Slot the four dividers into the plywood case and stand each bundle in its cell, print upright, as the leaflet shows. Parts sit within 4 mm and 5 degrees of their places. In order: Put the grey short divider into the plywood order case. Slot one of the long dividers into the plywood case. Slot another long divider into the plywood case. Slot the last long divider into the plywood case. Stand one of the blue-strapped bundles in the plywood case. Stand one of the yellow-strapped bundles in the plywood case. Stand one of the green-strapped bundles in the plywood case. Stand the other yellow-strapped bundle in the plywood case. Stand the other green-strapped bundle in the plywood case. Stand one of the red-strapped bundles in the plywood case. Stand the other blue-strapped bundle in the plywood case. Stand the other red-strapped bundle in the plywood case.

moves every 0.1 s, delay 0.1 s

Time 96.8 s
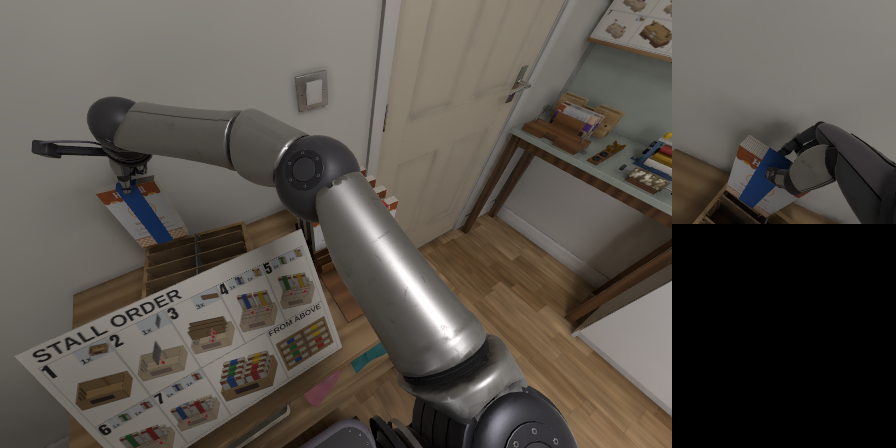C548 R400585350463592485462500593006t513527604i513554605m505537553r491536546e496545306 E471549

hold
hold
hold
hold
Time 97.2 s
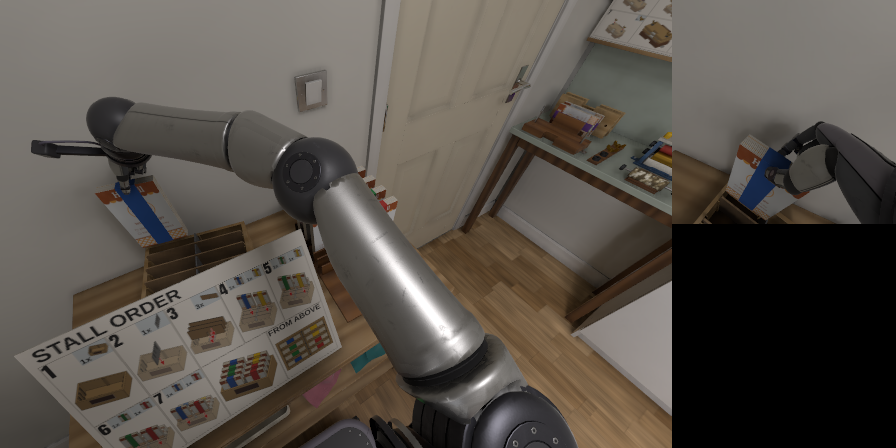C548 R400585350463592485463500593006t514527604i513554605m505537552r491536546e495546306 E471549

R500498499500501500500
R501498499
R501498499
hold
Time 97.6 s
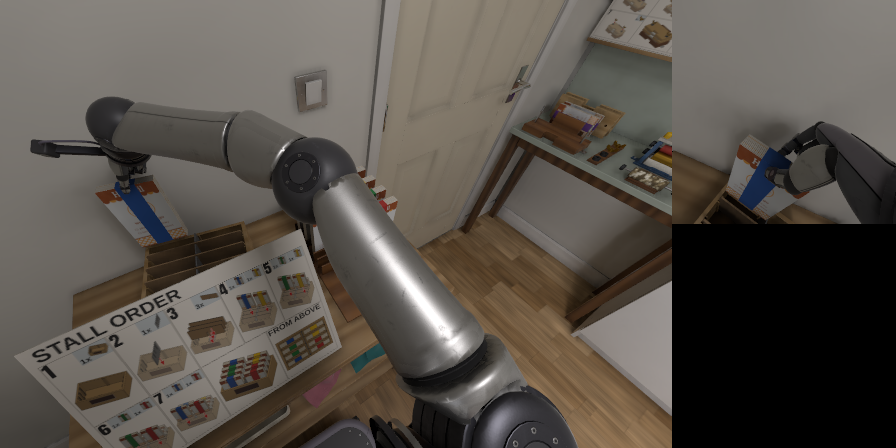C548 R400585350463592485463500593006t514527604i513554605m505537552r491536546e495546306 E471549

hold
hold
R500504498501500500500
R500510498502500499500
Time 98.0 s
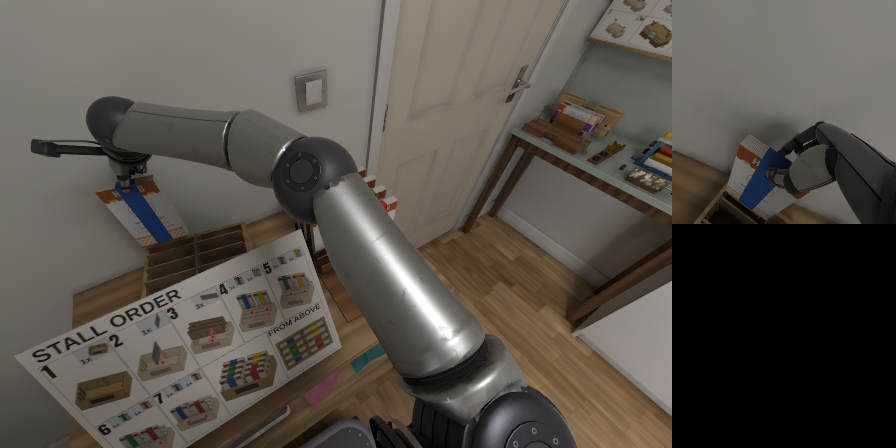C548 R400585350463592485463500593006t514527604i513554605m505537552r491536546e495545306 E471549

R501517498
R502520498
R503522498
R503522498
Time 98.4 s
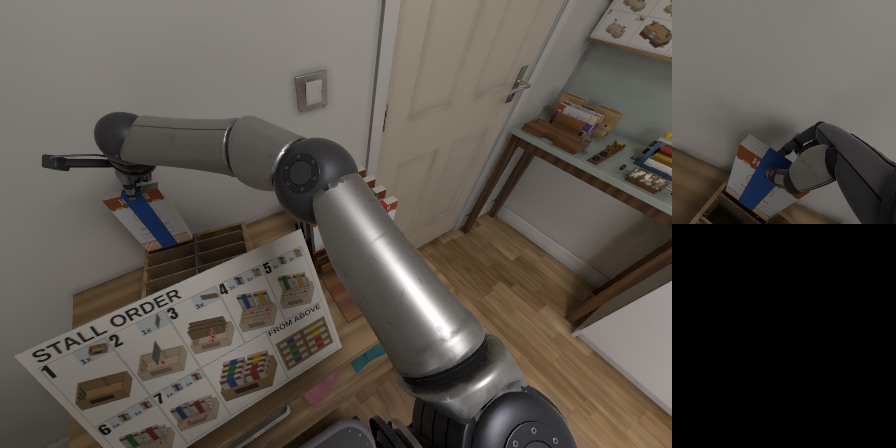C548 R400590350463592487463499593006t514527604i513554605m505537552r491536546e496546306 E471549

R503520498
R502518498
R501511499
hold
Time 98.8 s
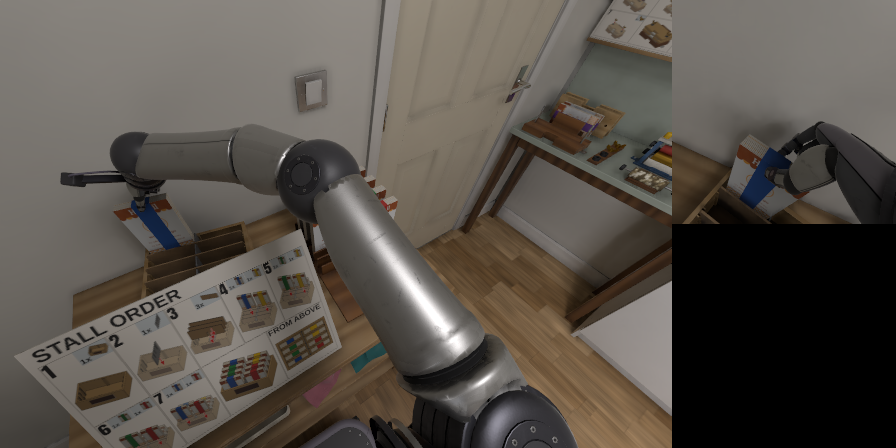C548 R401597350463592487463499593006t514527604i513554605m505537552r491536546e496547307 E471549

hold
hold
R498507498
R496516498
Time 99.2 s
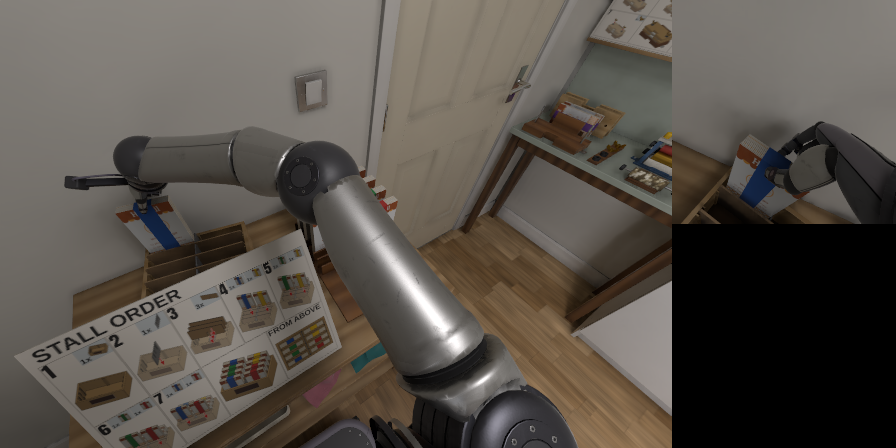C548 R401598350463592487463499593006t514527604i513554605m505537552r491536546e496548307 E471549

R495528498501499500500e494516503
R496535499t501514496
R497536499
R499532499
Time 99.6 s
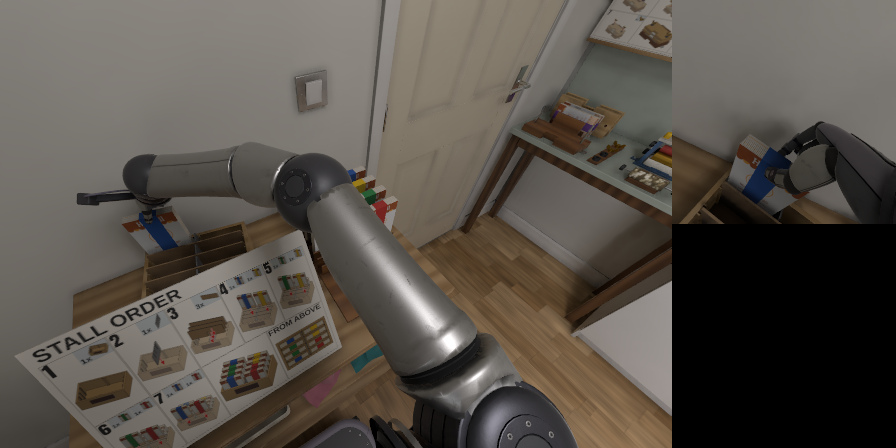C548 R399608350464592487463498593006t514527604i513554605m505537552r491536546e494552308 E471549

R500525499
R500519499
R501511499
hold
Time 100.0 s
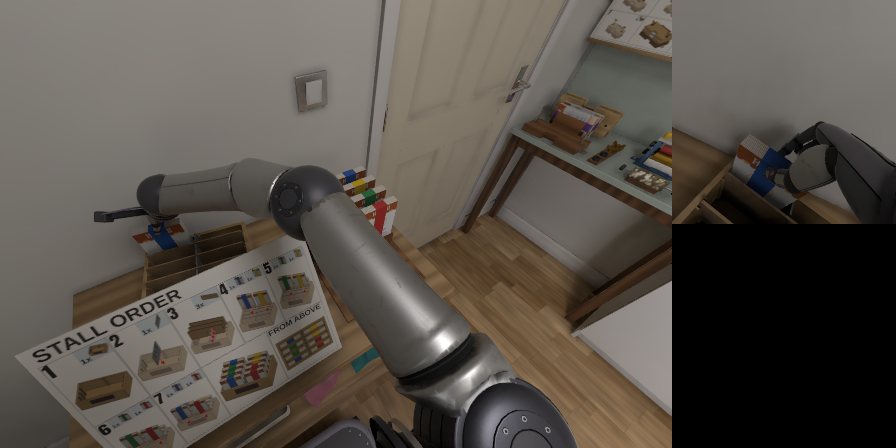C548 R399617350464592487463498593006t513527604i513554605m505537552r491536546e493556308 E471549

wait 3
R499500499t501511497i501489497
Rt500504499i500496499
Rt500499500i500501500
Rt500498500i500502500
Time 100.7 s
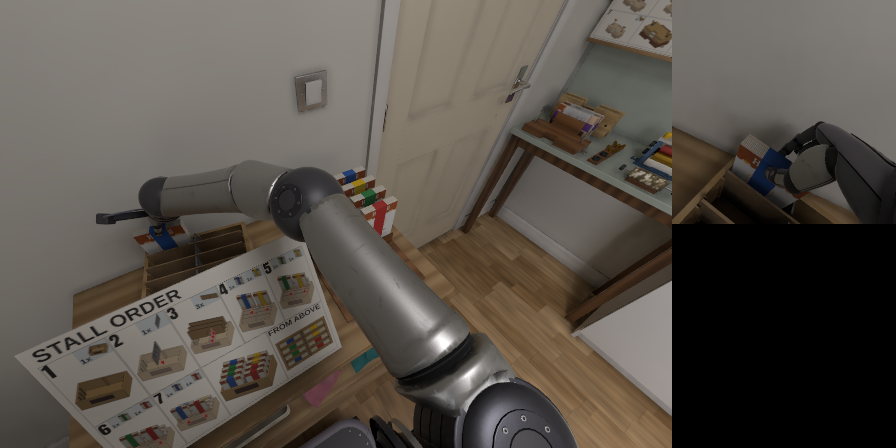C548 R399617350463592487463498593007t513526605i513555605m505537552r491536546e492557308 E471549

Rt500497500i500503500
R500500499
Rt500497500m500500501
Rt500497500r500499501
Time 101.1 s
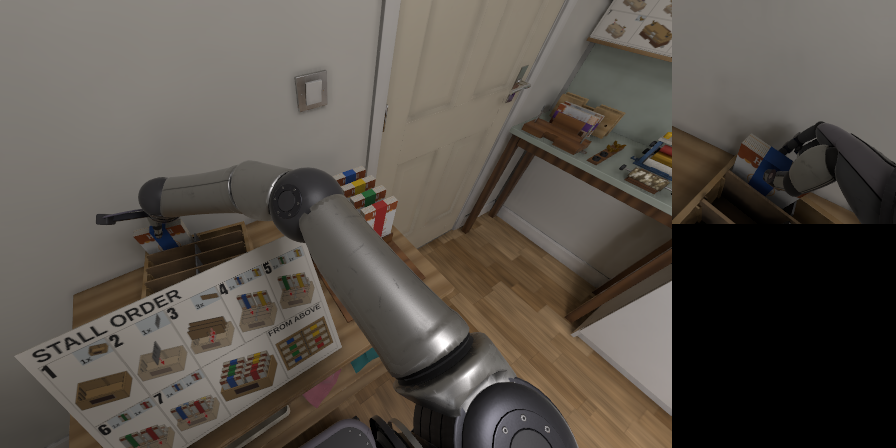C548 R399618350464592487463498593012t513523605i513558605m505537552r491536546e492557308 E471549

R500497499m500500501
R500489499r500500501
R501479499t500497500i500502500m500499502r500500502
R508464500500499500500m500500505r501499505
